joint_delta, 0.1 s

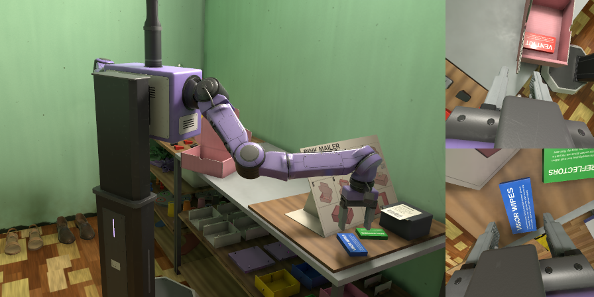R joints 143 137 70 72 -89 -121 -56, 111 -765 90, 0 1 -100, 61 -79 -1, 71. L joints 99 61 73 98 -35 -73 -44, 519 192 226, 0 -57 -82, -100 0 0, 36. Torso joints 778. Base. Camera -1010 -976 649, 81 51 -30, 54 -84 4

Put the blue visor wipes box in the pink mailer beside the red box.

R500502498504494505500500 L500499500500500500500500 B500500500
